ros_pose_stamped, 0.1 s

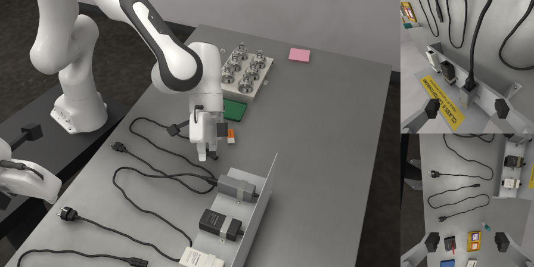R 531 -121 1190, 15 27 -95, 95 24 22, 80. L 659 275 1001, 42 -57 -71, -17 72 -68, 80. Camera 1051 -301 1804, -40 56 -72, 82 57 -2
right_pose: {position: {x: 0.5305, y: -0.1210, z: 1.1901}, orientation: {x: -0.597, y: -0.787, z: -0.156, w: 0.023}}
right_gripper: {position: 0.0800}
left_pose: {position: {x: 0.6590, y: 0.2751, z: 1.0007}, orientation: {x: -0.159, y: 0.910, z: -0.342, w: 0.171}}
left_gripper: {position: 0.0798}

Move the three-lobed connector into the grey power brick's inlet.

right_pose: {position: {x: 0.5306, y: -0.1214, z: 1.1902}, orientation: {x: -0.597, y: -0.787, z: -0.156, w: 0.023}}
left_pose: {position: {x: 0.6548, y: 0.2736, z: 1.0168}, orientation: {x: -0.143, y: 0.943, z: -0.258, w: 0.152}}
